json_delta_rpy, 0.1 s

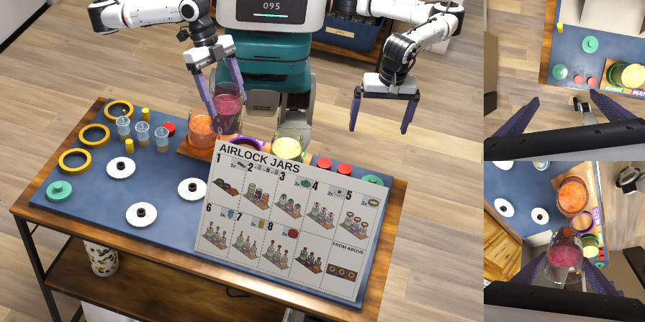R 489 -108 258, 39 35 -85, -67 74 0, 89. L 481 299 197, 0 0 -100, 0 -100 0, 128. Base. Camera 1689 -67 1318, -69 0 -73, -4 100 4

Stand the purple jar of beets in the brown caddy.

{"right": {"position": {"x": -8.3, "y": 12.2, "z": -16.6}, "grip": 0.60}}
